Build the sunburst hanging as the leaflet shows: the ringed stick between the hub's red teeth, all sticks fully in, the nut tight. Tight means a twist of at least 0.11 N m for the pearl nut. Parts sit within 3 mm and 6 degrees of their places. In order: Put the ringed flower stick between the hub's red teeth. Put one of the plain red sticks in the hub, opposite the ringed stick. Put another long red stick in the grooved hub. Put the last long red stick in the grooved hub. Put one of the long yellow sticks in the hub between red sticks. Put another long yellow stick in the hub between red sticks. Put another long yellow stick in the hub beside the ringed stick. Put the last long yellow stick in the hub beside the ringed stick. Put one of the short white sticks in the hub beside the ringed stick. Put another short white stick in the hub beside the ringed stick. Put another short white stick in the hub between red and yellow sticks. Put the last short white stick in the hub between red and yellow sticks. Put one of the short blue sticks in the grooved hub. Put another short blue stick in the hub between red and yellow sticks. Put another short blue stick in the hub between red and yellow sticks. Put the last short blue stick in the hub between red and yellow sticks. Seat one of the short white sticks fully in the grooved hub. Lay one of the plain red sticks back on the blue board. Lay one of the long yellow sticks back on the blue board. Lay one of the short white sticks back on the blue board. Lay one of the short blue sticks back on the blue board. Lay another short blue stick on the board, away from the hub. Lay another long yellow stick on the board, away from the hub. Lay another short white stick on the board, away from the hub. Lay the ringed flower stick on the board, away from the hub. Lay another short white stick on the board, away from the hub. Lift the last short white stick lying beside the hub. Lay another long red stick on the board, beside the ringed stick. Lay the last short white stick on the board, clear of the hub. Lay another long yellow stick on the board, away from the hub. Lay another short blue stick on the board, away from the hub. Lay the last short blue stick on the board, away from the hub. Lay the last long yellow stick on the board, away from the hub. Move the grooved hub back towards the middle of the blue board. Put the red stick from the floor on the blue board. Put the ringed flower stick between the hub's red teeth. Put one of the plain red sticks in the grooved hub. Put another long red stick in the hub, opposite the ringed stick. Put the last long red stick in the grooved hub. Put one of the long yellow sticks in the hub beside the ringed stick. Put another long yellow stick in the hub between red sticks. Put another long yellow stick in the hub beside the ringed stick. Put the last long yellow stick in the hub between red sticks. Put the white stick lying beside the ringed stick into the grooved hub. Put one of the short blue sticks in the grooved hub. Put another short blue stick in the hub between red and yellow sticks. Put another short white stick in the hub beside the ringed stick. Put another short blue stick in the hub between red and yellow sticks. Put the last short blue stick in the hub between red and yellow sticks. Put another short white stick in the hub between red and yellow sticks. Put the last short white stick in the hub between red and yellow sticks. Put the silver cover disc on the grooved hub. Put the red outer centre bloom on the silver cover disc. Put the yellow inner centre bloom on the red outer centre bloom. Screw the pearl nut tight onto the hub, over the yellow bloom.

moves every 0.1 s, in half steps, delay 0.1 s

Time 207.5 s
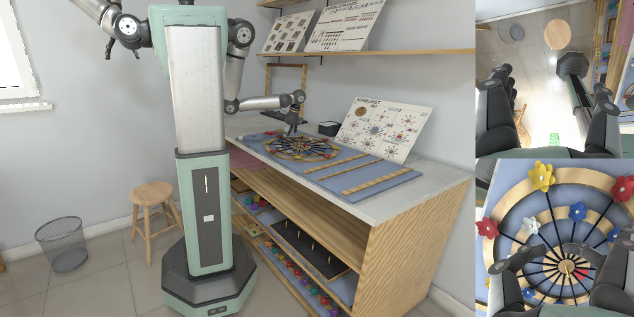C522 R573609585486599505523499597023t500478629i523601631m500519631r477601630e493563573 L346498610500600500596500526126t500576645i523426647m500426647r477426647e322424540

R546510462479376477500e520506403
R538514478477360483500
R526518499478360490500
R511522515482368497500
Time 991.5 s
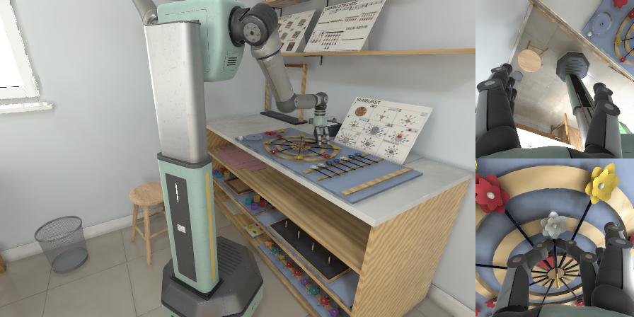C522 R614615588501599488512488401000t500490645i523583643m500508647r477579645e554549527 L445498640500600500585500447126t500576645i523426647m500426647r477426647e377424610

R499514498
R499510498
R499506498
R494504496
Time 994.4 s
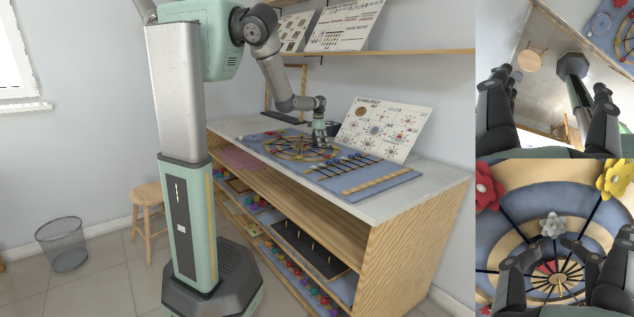C522 R613618588501599488512488401022t500477645i523600632m500517647r477602630e553549527 L445498640500600500585500447126t500576645i523426647m500426647r477426647e377424610

R505460493500494500500t500504500r500502498
R512460483500484500500t500505500i500503497
R523472470500468500500
R539486454500452500500
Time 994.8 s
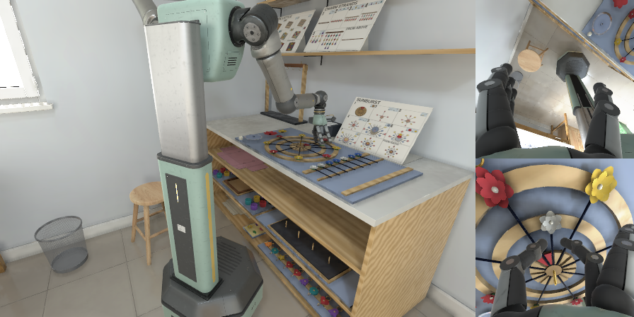C522 R615611586503599488521488403019t500480645i523600632m500517647r477600631e555550523 L445498640500600500585500447126t500576645i523426647m500426647r477426647e377424610

R554492442501436502500
R560496432501426502500
R564496428501420502500
R565498425500418500500
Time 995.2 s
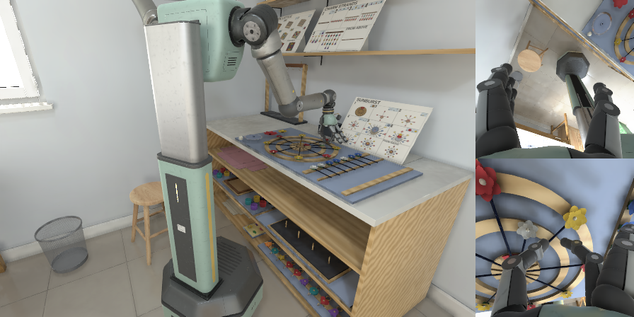C522 R627609573508599491566488426017t500482645i523600631m500517647r477601631e557552514 L445498640500600500585500447126t500576645i523426647m500426647r477426647e377424610

R567498424500416500500
R564498423501416502500
R565498425501418502500
R566502427500418500500
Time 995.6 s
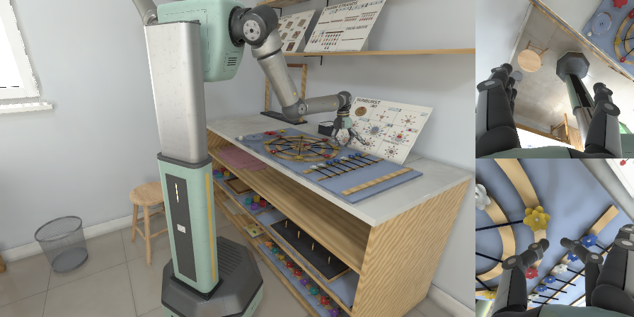C522 R642609557511599497597489479017t500482645i523600631m500517647r477601631e561552508 L445498640500600500585500447126t500576645i523426647m500426647r477426647e377424610

R564504428502418499500
R557508436503428501500
R545508446500442500500e553468476
R532508462500458500500
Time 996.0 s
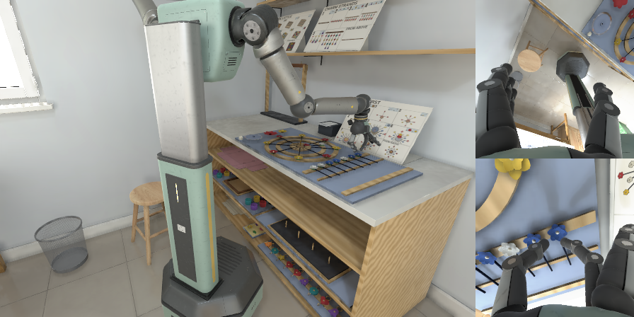C522 R656611543511599504593489535017t500482645i523600631m500517647r477601631e570547503 L445498640500600500585500447126t500576645i523426647m500426647r477426647e377424610

R518512478500476500500
R508510489500488500500
R500504496
hold
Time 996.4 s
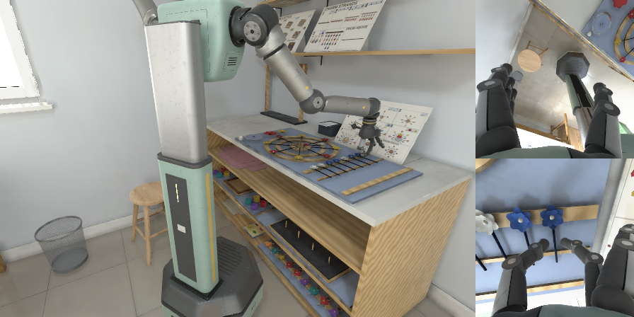C522 R660613538510599505585489551017t500482645i523600631m500517647r477601631e574544501 L445498640500600500585500447126t500576645i523426647m500426647r477426647e377424610

hold
hold
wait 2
R496496500
hold
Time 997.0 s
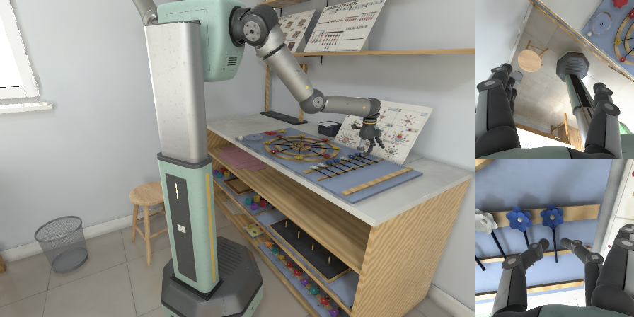C522 R659613538510599505586489551017t500482645i523600631m500517647r477601631e574544501 L445498640500600500585500447126t500576645i523426647m500426647r477426647e377424610

hold
hold
R500512500t500504500i500503498m500496500r500502498
R501526502t500505500m500494500
R500526500t500505500
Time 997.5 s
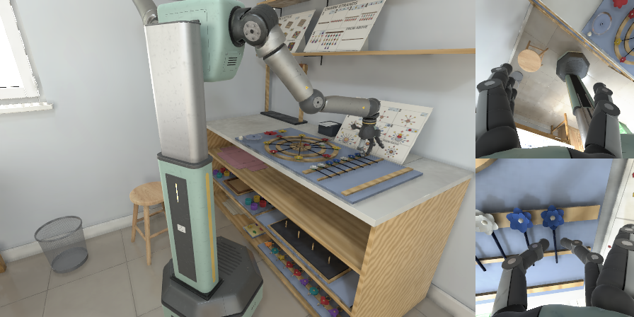C522 R659615539510599505585489551015t500483645i523601631m500515647r477601631e575544501 L445498640500600500585500447126t500576645i523426647m500426647r477426647e377424610

R499518498t500505500m500494500
R499510498t500505500m500494500
Rt500505500m500494500
Rt500505500m500494499
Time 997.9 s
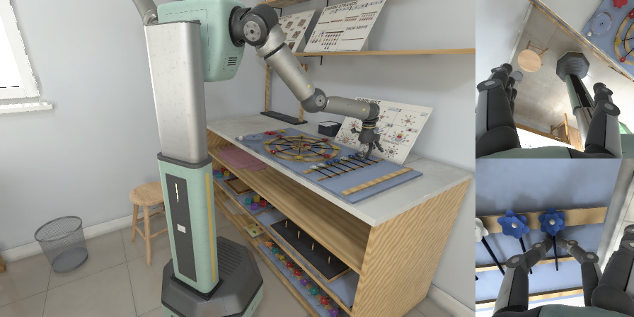C522 R660619539510599505586489551003t500488645i523602629m500509647r477600631e576543500 L445498640500600500585500447126t500576645i523426647m500426647r477426647e377424610

Rt500502499i500499501m500495497r500502498
Rt500505497i500495504m500490494r500499500
Rt500506497i500494505m500489494r500496504
Ri500494505r500494505
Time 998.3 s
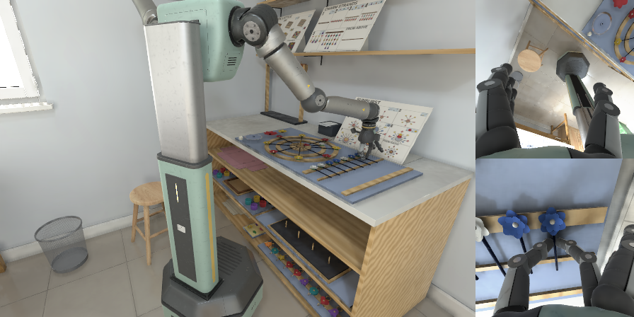C522 R660619539510599505586489551000t500489645i523599632m500507646r477597634e576543500 L445498640500600500585500447126t500576645i523426647m500426647r477426647e377424610

Ri500494505m500490496r500494504
Ri500494505r500495504
Ri500493505r500495503
R497498499i500493504r500494504
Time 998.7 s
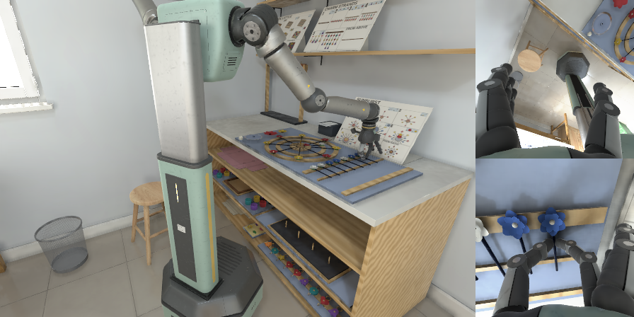C522 R660619539510599505586489551000t500489645i523594637m500507646r477591638e576543500 L445498640500600500585500447126t500576645i523426647m500426647r477426647e377424610

R497488499
R497474499i500494504r500495503
R496458500i500493504r500498501
R495450503
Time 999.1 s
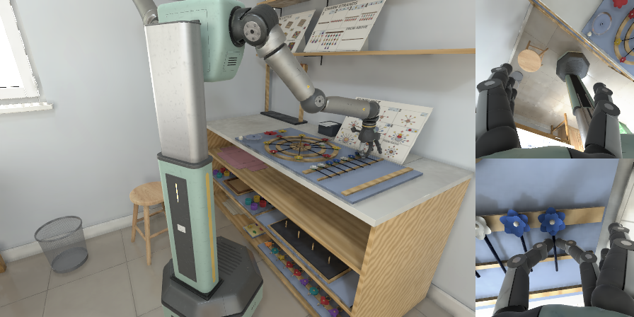C522 R660615539510599505586489551000t500489645i523586641m500507647r477585642e574544501 L445498640500600500585500447126t500576645i523426647m500426647r477426647e377424610

R487448509500498500500i500497501r500499501
R472452516500496500500t500507497i500498501r500498501
R457466526500494500500i500497501r500499501
R442480536500494500500r500502499
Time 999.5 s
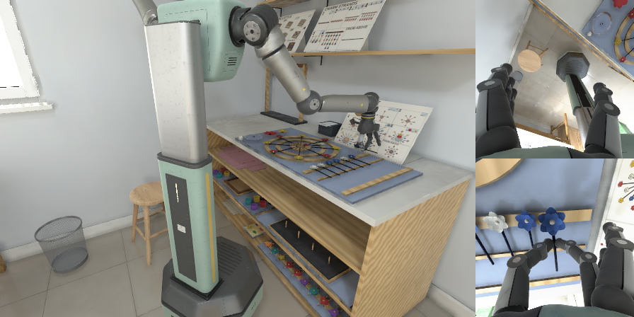C522 R654605542510599506584488553000t500490645i523581644m500507647r477584643e569548505 L445498640500600500585500447126t500576645i523426647m500426647r477426647e377424610

R426490548499492503500r500501499
R413496559499490503500r500503498
R404498563500488500500
R401500565500488500500i500499500r500499500
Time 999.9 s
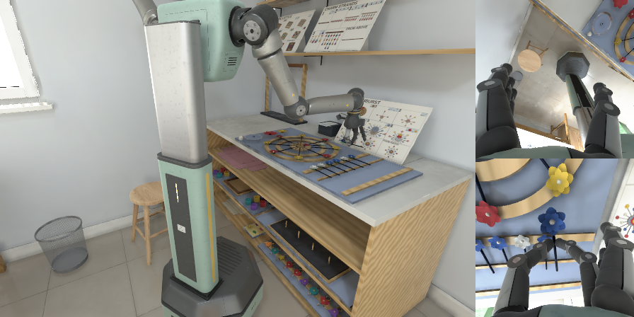C522 R639603553510599506581489558000t500490645i523578645m500508647r477586642e554554512 L445498640500600500585500447126t500576645i523426647m500426647r477426647e377424610

R401500565500488500500r500499501
R401500565501488502500
R401500565501488502500r500498501
R402500567500488500500r500502499
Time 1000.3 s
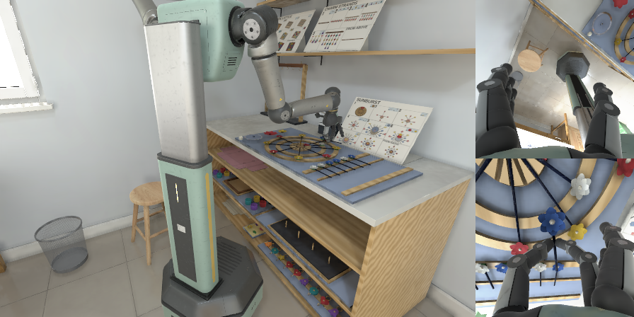C522 R617604568509599507575488565000t500490645i523577645m500508647r477586642e540558515 L445498640500600500585500447126t500576645i523426647m500426647r477426647e377424610

R401500565498488501500
R400500568501488502500r500501499e462502517
R402500567501490502500r500501499
R404500563501490502500
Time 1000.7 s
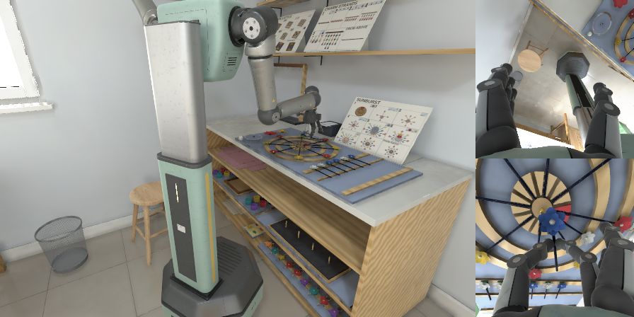C522 R592604585509599507568489572000t500490645i523577645m500508647r477585643e531559517 L445498640500600500585500447126t500576645i523426647m500426647r477426647e377424610

R412508557501490502500
R422516550501490502500
R439512539501492502500
R454510530501494502500
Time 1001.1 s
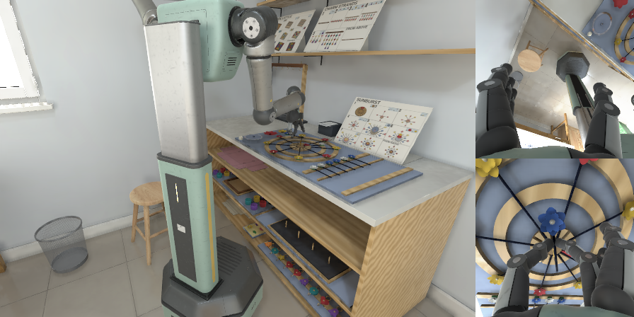C522 R576606596508599508563489577000t500490645i523577645m500508647r477584643e529560518 L445498640500600500585500447126t500576645i523426647m500426647r477426647e377424610

R473528518
R486548507500498500500
R494536501
R499512498
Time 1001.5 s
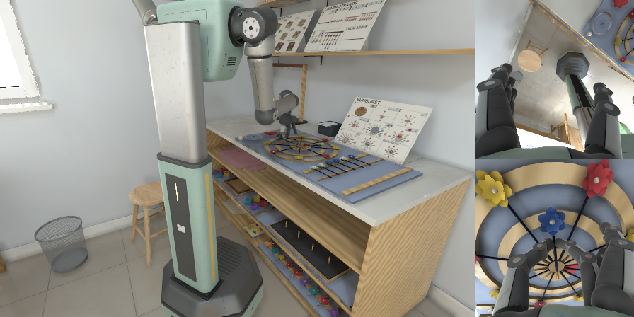C522 R570613600508599507561490578000t500490645i523577645m500508647r477584643e533560515 L445498640500600500585500447126t500576645i523426647m500426647r477426647e377424610

hold
hold
R501506497
R503516496
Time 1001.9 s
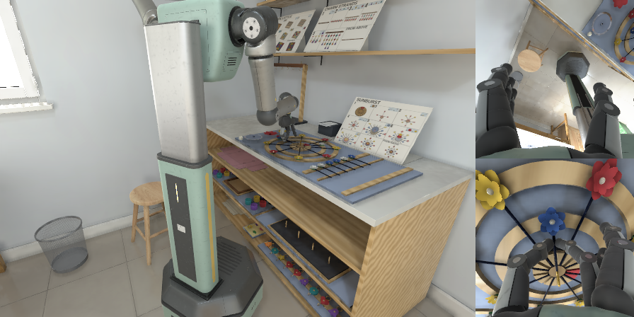C522 R570614600507599508561489578000t500490645i523577645m500508647r477584643e533560515 L445498640500600500585500447126t500576645i523426647m500426647r477426647e377424610

R503518496
R501514497
R501508497
R501506497
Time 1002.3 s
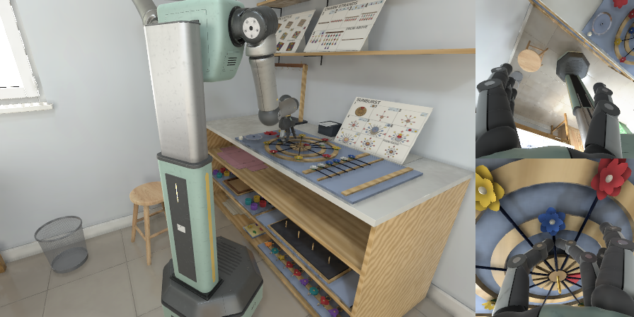C522 R571618600507599508561489578000t500490645i523577645m500508647r477584643e535560514 L445498640500600500585500447126t500576645i523426647m500426647r477426647e377424610

R504504494
R505500493
hold
R501498497
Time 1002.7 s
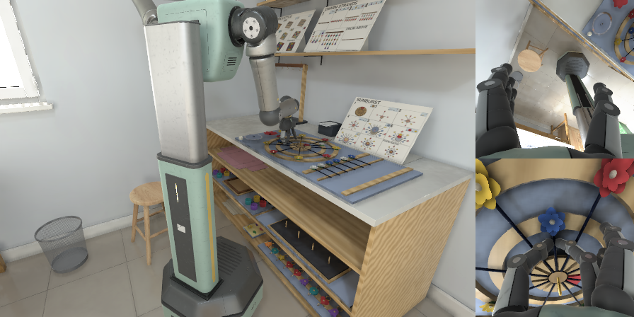C522 R571619599507599508561489578000t500490645i523577645m500508647r477584643e535560514 L445498640500600500585500447126t500576645i523426647m500426647r477426647e377424610

R501498497
hold
hold
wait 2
R501500497
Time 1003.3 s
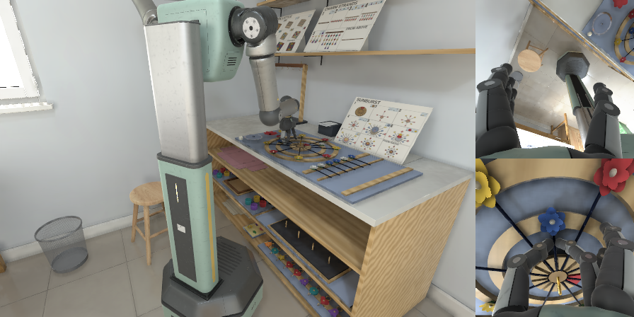C522 R572618599507599508561489578000t500490645i523577645m500508647r477584643e535560514 L445498640500600500585500447126t500576645i523426647m500426647r477426647e377424610

hold
hold
R501498497
hold
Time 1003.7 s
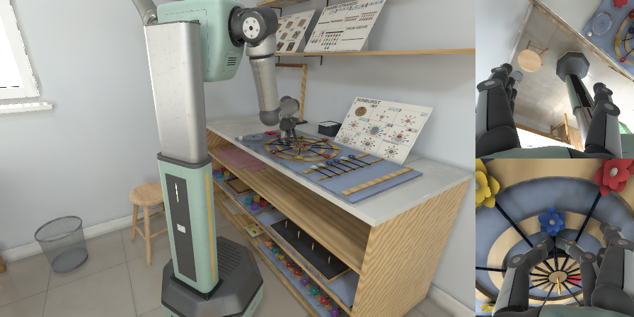C522 R572619599507599508561489578000t500490645i523577645m500508647r477584643e535560513 L445498640500600500585500447126t500576645i523426647m500426647r477426647e377424610

Rt500503499m500495499r500503498
Rt500501500m500499500r500501500
Rt500499500m500501500
Rt500499500
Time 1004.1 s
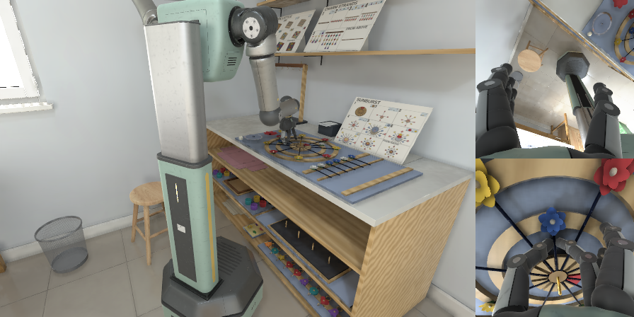C522 R572619599507599508561489578002t500489645i523577645m500509647r477584643e535560513 L445498640500600500585500447126t500576645i523426647m500426647r477426647e377424610

Rt500499499m500501499
Rt500498499i500502499m500501499
Rt500494500i500506497m500506500r500504497
Rt500493501i500513493m500507500r500511493
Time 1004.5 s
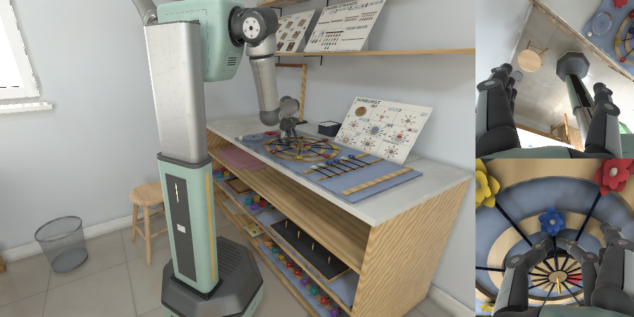C522 R572619599507599508561489578006t500487644i523579644m500511647r477585643e535560513 L445498640500600500585500447126t500576645i523426647m500426647r477426647e377424610

Ri500518490
Rt500497500i500515491r500511492
Rt500499500i500510493r500508493
Ri500508494r500508494
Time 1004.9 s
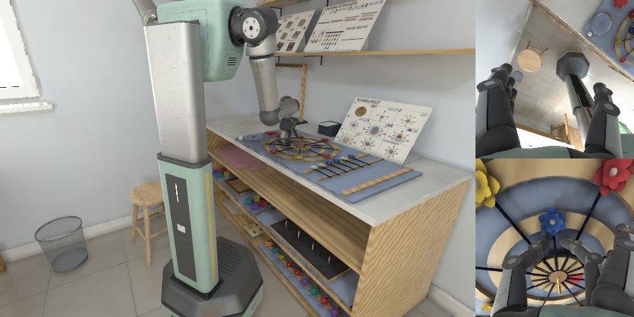C522 R572619599507599508561489578017t500482645i523596634m500517647r477597634e535560513 L445498640500600500585500447126t500576645i523426647m500426647r477426647e377424610

R501492497i500506495
R501478497r500504497
R503464496i500501499
R504452496502502499500i500503497
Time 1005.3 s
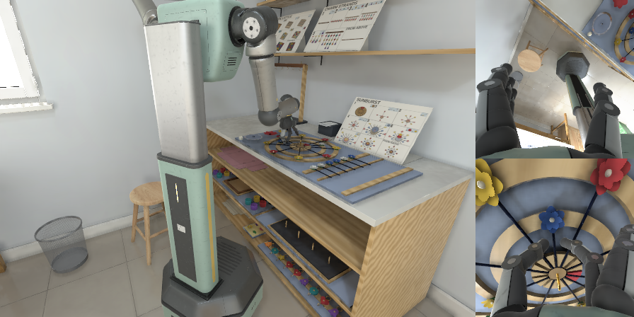C522 R572614599507599508561489578017t500482645i523600632m500517647r477603629e533560515 L445498640500600500585500447126t500576645i523426647m500426647r477426647e377424610

R513448487500504500500
R527452473500504500500
R545466460500506500500
R560482445500508500500e496498506
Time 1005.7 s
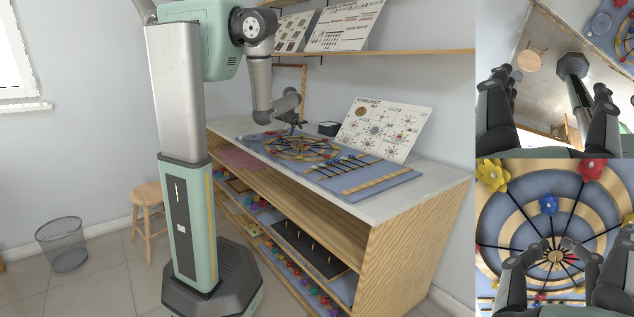C522 R579604592508599508565489575017t500482645i523600631m500517647r477603629e527560517 L445498640500600500585500447126t500576645i523426647m500426647r477426647e377424610

R572492435500510500500
R583496425498512501500
R589498420497514499500
R590498421499514498500
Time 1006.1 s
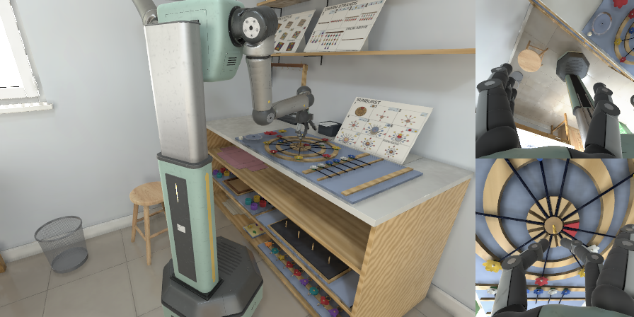C522 R598604576508599507572489569017t500482645i523600631m500517647r477603629e529560516 L445498640500600500585500447126t500576645i523426647m500426647r477426647e377424610

R591498419500514500500
R591498419500514500500
R589498420499514498500
R589496420499514498500
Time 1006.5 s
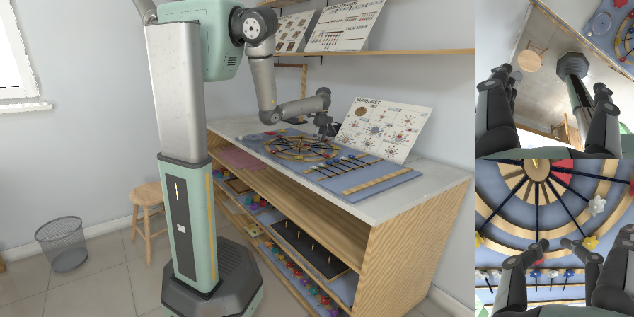C522 R615604561509599506578489562017t500482645i523600631m500517647r477603629e537559514 L445498640500600500585500447126t500576645i523426647m500426647r477426647e377424610

R587498419499512498500
R589498420501512497500
R587504423501514497500
R578514428500512500500
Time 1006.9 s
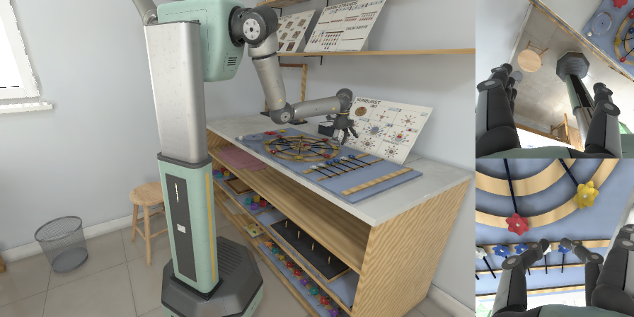C522 R635604544510599506583489554017t500482645i523600631m500517647r477603629e549557509 L445498640500600500585500447126t500576645i523426647m500426647r477426647e377424610

R565526438500510500500
R552534452499508498500e553484454
R534534465499506498500
R519526479
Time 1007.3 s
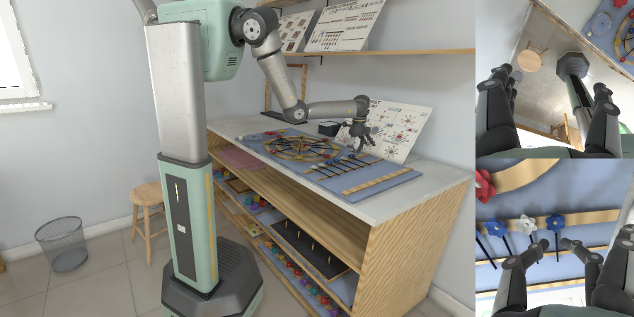C522 R647612533510599505587489549017t500482645i523601631m500517647r477603629e560553501 L445498640500600500585500447126t500576645i523426647m500426647r477426647e377424610

R507514492
R500504496
R497500499
hold
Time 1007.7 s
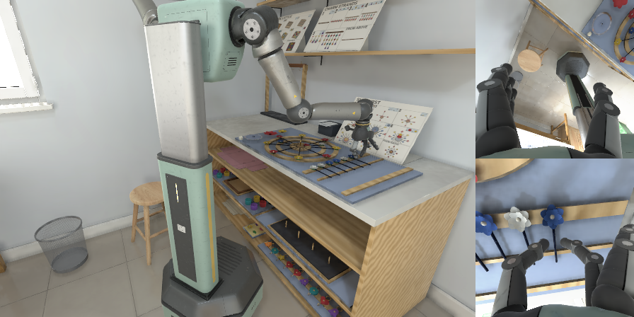C522 R648613532510599505587489548017t500482645i523601631m500517647r477603629e561553499 L445498640500600500585500447126t500576645i523426647m500426647r477426647e377424610

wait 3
R497498499
hold
R497498499
hold
R497498499
R497500499t500502500i500502498m500498500
R500512500t500505500m500495500
R500524500m500495500
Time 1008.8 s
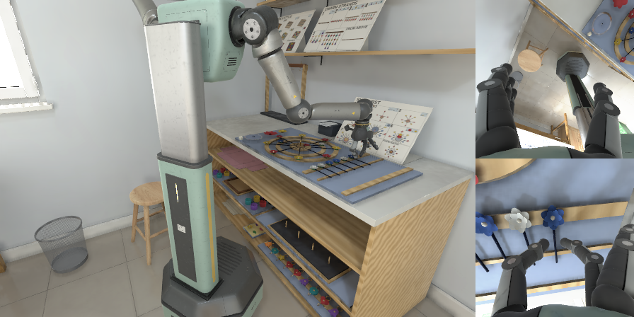C522 R648614533510599505587489549016t500482645i523600631m500516647r477603629e562553498 L445498640500600500585500447126t500576645i523426647m500426647r477426647e377424610

R501524497t500505500m500495500
R501518497t500505500m500495500
R499510498t500505500m500495500
Rt500505500m500494500
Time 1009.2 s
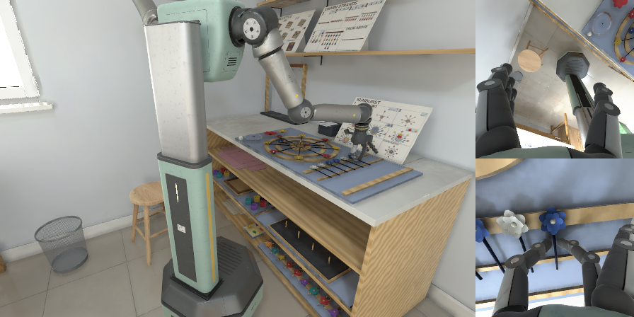C522 R648619532510599505587489549004t500488645i523600632m500510647r477603629e563552497 L445498640500600500585500447126t500576645i523426647m500426647r477426647e377424610

Rt500501500m500499499
Rt500502499i500502498m500494497r500499501
Rt500505497i500499501m500489494r500496504
Ri500495504m500489495r500492506
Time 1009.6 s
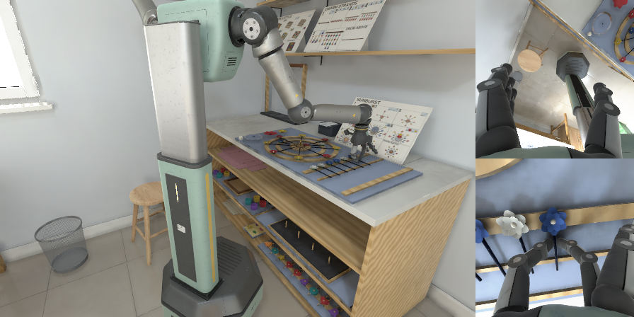C522 R648619532510599505587489549002t500489645i523599632m500509647r477602630e562552497 L445498640500600500585500447126t500576645i523426647m500426647r477426647e377424610

Rt500506497i500493505m500490496r500492506
Rt500506498i500493505r500494505
Ri500493505r500493504
Ri500493504r500493504
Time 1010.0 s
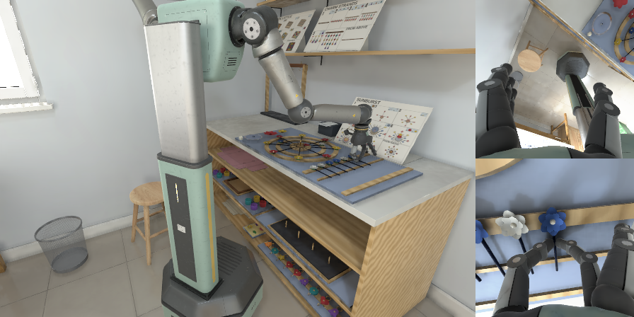C522 R648619532510599505587489549000t500490644i523592638m500508646r477594636e562553497 L445498640500600500585500447126t500576645i523426647m500426647r477426647e377424610

R498498501i500493504r500493504
R498490501r500493504
R500478500i500495503r500493504
R499464498i500495503r500493504
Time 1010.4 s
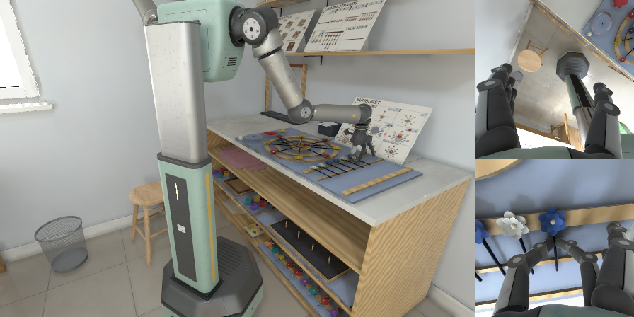C522 R648618533510599505587489549000t500490645i523585642m500508646r477585641e562553497 L445498640500600500585500447126t500576645i523426647m500426647r477426647e377424610

R496456502500502500500r500494503
R488454513
R477460525500504500500
R465470542500506500500
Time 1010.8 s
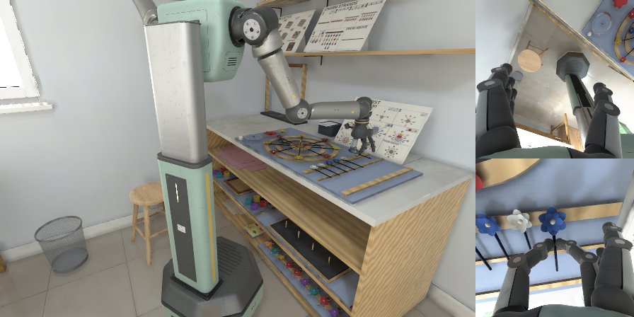C522 R646608536510599505588489547000t500490645i523580644m500508646r477579645e559554503 L445498640500600500585500447126t500576645i523426647m500426647r477426647e377424610

R454482556500508500500
R440490572500512500500
R429498582500512500500
R424500589500512500500
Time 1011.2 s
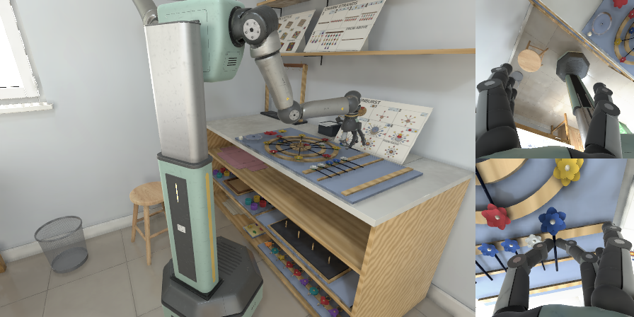C522 R633606551511599504591488540000t500490645i523580645m500508646r477579645e550557508 L445498640500600500585500447126t500576645i523426647m500426647r477426647e377424610

R424500589500514500500
R425500591500514500500
R425500591500514500500
R425500591500514500500
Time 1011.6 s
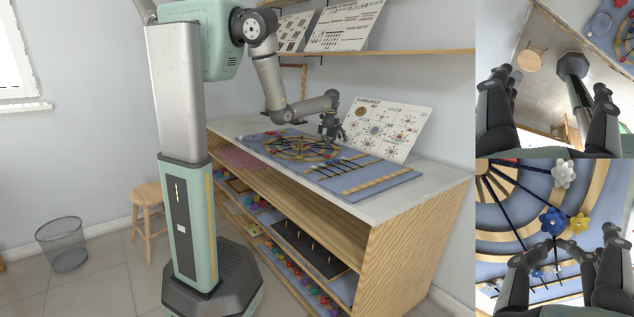C522 R619606569511599502594488531000t500490645i523580645m500508646r477579645e544558511 L445498640500600500585500447126t500576645i523426647m500426647r477426647e377424610

R423500592501514502500
R425500591503514501500
R427500590502512499500
R429508582500512500500
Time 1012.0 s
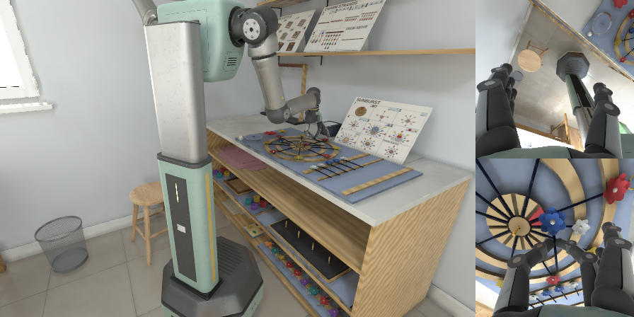C522 R600607592512599501597488520000t500490645i523580645m500508646r477578645e543557517 L445498640500600500585500447126t500576645i523426647m500426647r477426647e377424610

R436516577500512500500
R448524562503508501500
R462528546503506501500
R477524525
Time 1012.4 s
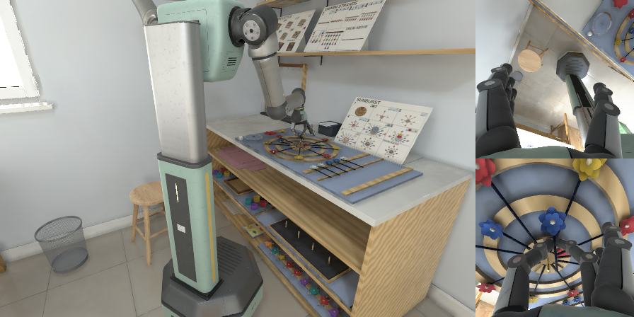C522 R589611605512599500598488513000t500490645i523580645m500508646r477578645e544554524 L445498640500600500585500447126t500576645i523426647m500426647r477426647e377424610

R488514513502502499500
R495506503
R499500498
hold
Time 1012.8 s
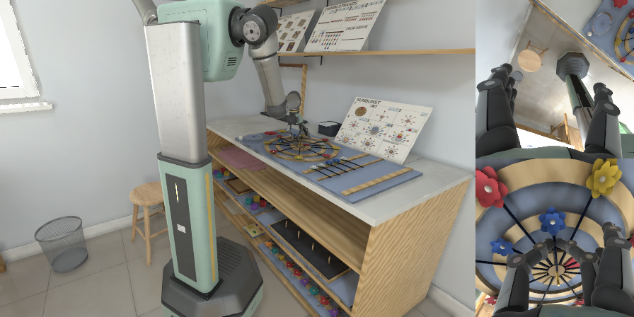C522 R587614608512599501599488512000t500490645i523580645m500508646r477578645e544554524 L445498640500600500585500447126t500576645i523426647m500426647r477426647e377424610

hold
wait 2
R501500497
hold
hold
